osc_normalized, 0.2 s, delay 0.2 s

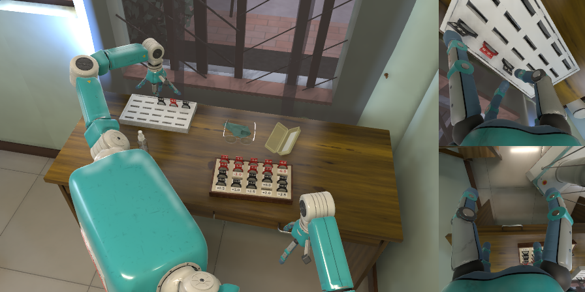R 397 -278 182, 0 0 -100, 0 100 0, 126, tips 0 -73 123, 72 0 123, 0 72 123, -72 0 123. L 379 632 107, -1 0 -100, -68 -73 1, 17, tips 0 15 123, 91 0 113, 0 -15 123, -93 0 111. Base. Camera -80 -592 1197, 35 56 -75, 85 -53 0

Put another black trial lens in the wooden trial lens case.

[0.000, 0.000, 0.000, 0.000, 0.000, 0.000, -1.00, 0.000, 0.000, 0.000, 0.000, 0.000, 0.000, 0.000, 0.000, 0.000, 0.000, 0.000, 0.000, 0.022, 0.019, -0.028, 0.000, 0.000, 0.000, 0.73, 0.000, 0.000, 0.000, 0.000, 0.000, 0.000, 0.000, 0.000, 0.000, 0.000, 0.000, 0.000, 0.000, 0.000, 0.000]
